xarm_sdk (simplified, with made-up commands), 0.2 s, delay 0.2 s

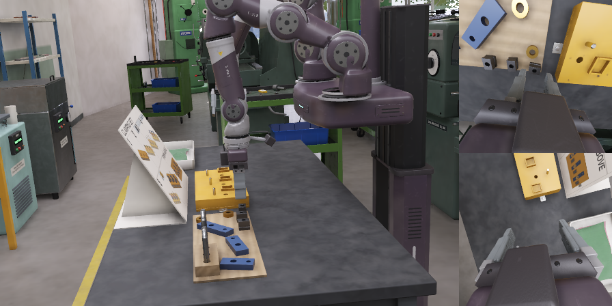R 343 -338 202, 7 48 -87, 100 -3 6, 94. L 334 151 68, -1 0 -100, -5 -100 0, 39. Base. Camera 378 1486 506, -2 -97 -24, -100 3 -6
right.set_servo_cartesian([343.0, -337.6, 202.4, 175.8, -28.7, 90.0])
right.set_gripper_position(848)
left.set_servo_cartesian([334.3, 150.8, 68.3, 180.0, 0.6, -3.0])
left.set_gripper_position(356)
base.move(0.0, 0.0, 0.0)

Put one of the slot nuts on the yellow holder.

right.set_servo_cartesian([343.1, -337.4, 202.3, 175.8, -28.8, 90.0])
left.set_servo_cartesian([333.2, 150.8, 32.6, 179.9, 0.4, -3.3])
base.move(0.0, 0.1, 0.0)
